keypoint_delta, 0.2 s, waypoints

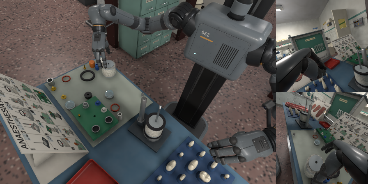R -124 615 718, 21 98 -3, -16 0 -99, 95, tips 17 -9 123, 29 102 125, 6 103 125, -13 40 67. L 260 487 202, -55 82 15, 77 44 46, 0, tips 16 -38 123, 24 -49 124, 6 -50 124, -13 -51 121. Base. Camera 723, 6 77 63, 100 -7 0

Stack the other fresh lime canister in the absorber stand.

R508518497499500496501500505t500501501i500499500m500498500r500500500 L500500500t500497499i500498500m500500499r499499500 B500500500
